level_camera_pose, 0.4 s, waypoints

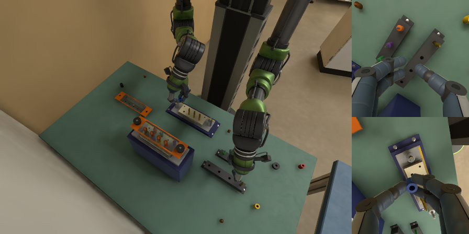R 5 634 488, 7 100 7, 77 -10 63, 5, tips 0 -13 145, 12 10 146, -12 10 146. L 200 659 194, 7 99 9, -7 9 -99, 14, tips 0 16 146, 12 -15 146, -12 -15 146. Base. Camera 763, -1 85 53, 100 2 0
R501658372507600507577490563005t500500500i500500500m500500500 L550665299507599509493509401014t500500500i500500500m500500500 B500500500

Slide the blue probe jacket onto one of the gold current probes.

R512657366506599508563489577000t500509496i500493497m500492497 L557674286506599509501509400013t500500499i500499501m500501499
